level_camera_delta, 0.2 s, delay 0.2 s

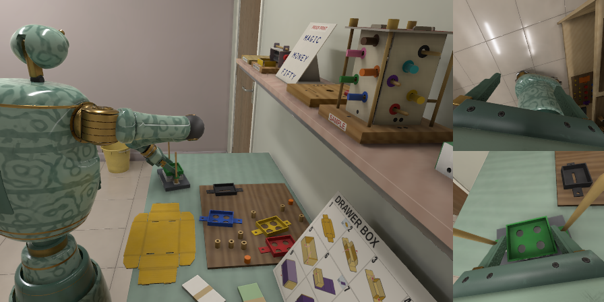R -214 616 1230, 66 70 27, 38 0 -93, 88. L -626 757 1297, 0 100 0, 92 0 -38, 110. Base. Camera 1482, 2 40 92, 100 -4 0

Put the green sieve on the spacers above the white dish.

R500504499500500500515 L500500500 B500500500
